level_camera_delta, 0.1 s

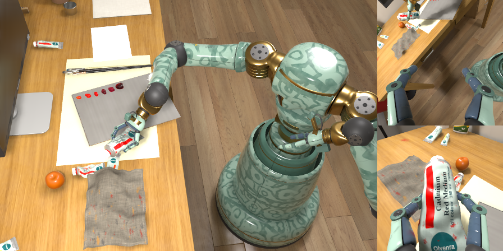R -155 871 613, -57 54 -62, -77 -10 63, 35, tips 0 -24 96, 0 23 97. L 285 775 566, -72 64 28, 61 38 69, 64, tips 0 37 97, 0 -37 97. Camera 971, 3 79 62, 100 -4 0

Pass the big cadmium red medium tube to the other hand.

R515494500502482505486t500523492i500466484 L478501500501503501499t500500500i500499500
